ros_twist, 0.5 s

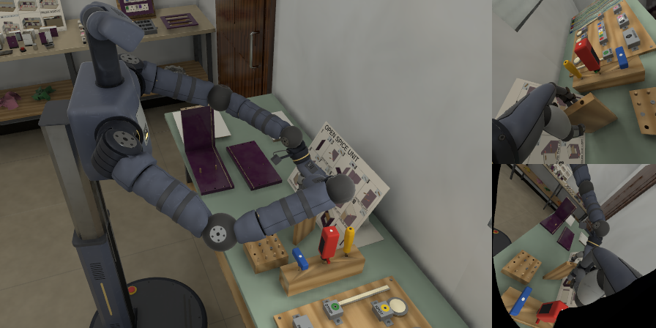R 586 -272 1188, 8 18 -98, -19 97 16, 0, tips 21 44 80, 18 47 124, 6 44 74, -10 40 66, -22 39 60. L 640 -107 1051, 0 0 -100, -62 78 0, 42, tips 15 -18 124, 23 -75 125, 6 -74 125, -10 -40 66, -21 -39 59. Base. Camera 252 -1167 2086, 12 77 -63, 99 -15 1

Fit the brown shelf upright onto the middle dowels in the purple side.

right_twist: {linear: {x: 0.000, y: 0.000, z: 0.000}, angular: {x: 0.00, y: 0.00, z: 0.00}}
right_gripper: {position: 0.001}
right_thumb: {thumb_x: 0.000, thumb_y: 0.000, thumb_z: 0.000}
right_index: {index_x: 0.000, index_y: 0.000, index_z: 0.000}
right_middle: {middle_x: 0.000, middle_y: 0.000, middle_z: 0.000}
right_ring: {ring_x: 0.000, ring_y: 0.000, ring_z: 0.000}
right_little: {little_x: 0.000, little_y: 0.000, little_z: 0.000}
left_twist: {linear: {x: 0.000, y: 0.000, z: 0.000}, angular: {x: 0.00, y: 0.00, z: 0.00}}
left_gripper: {position: 0.025}
left_thumb: {thumb_x: 0.000, thumb_y: -0.010, thumb_z: 0.000}
left_index: {index_x: 0.000, index_y: 0.014, index_z: 0.000}
left_middle: {middle_x: 0.000, middle_y: 0.014, middle_z: 0.000}
left_ring: {ring_x: 0.000, ring_y: 0.000, ring_z: 0.000}
left_little: {little_x: 0.000, little_y: 0.000, little_z: 0.000}
cmd_vel: {linear: {x: 0.000, y: 0.000}, angular: {z: 0.000}}
